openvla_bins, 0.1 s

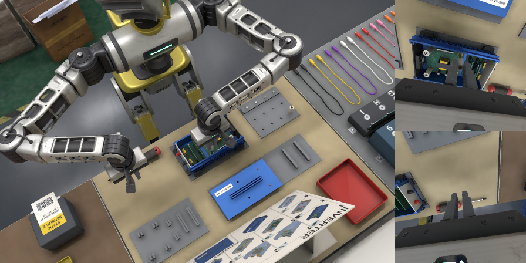R -192 139 1112, 7 46 89, -85 50 -19, 11. L 45 42 1177, 7 47 88, -85 50 -19, 13. Base. Camera 1155, -7 -46 -89

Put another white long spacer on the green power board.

128 128 128 128 128 128 25 128 128 129 128 128 128 0 128 128 128
